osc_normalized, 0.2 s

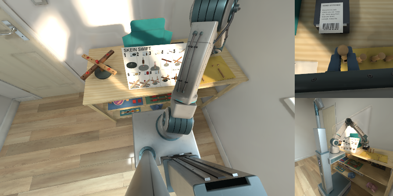R 579 -290 142, 66 6 -75, 10 -99 1, 11. Base. Head -7 65. Camera -16 142 687, 41 -5 -91, -12 -99 0

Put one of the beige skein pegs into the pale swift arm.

[0.036, 0.006, 0.343, 0.000, 0.000, 0.000, 1.00, 0.000, 0.000, 0.000, 0.000, 0.000]
